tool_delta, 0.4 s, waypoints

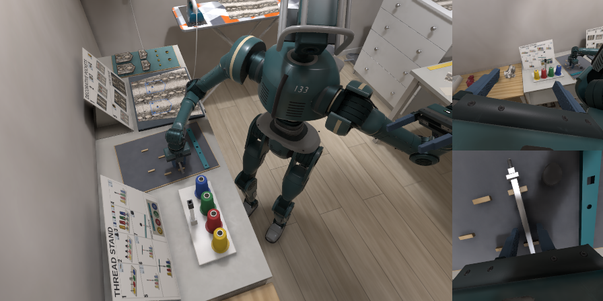R -206 1057 749, -4 100 7, 92 1 40, 36. L 472 530 464, -91 33 -26, -13 38 92, 110. Base. Camera 1080, 1 79 62, 100 -1 0

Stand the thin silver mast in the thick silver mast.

R500500500500500500464 B500500500
